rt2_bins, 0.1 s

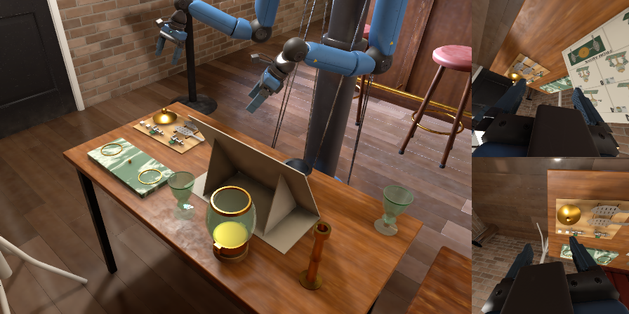R 411 -502 1001, 35 -17 -92, -22 94 -26, 74. L 412 -20 979, 36 -43 -83, 78 62 1, 94. Base. Camera 1241 703 1551, -58 -56 -59, -70 71 2

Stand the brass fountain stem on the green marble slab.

0 133 131 128 123 131 140 54 128 128 128 128 128 128 0 128 128 128
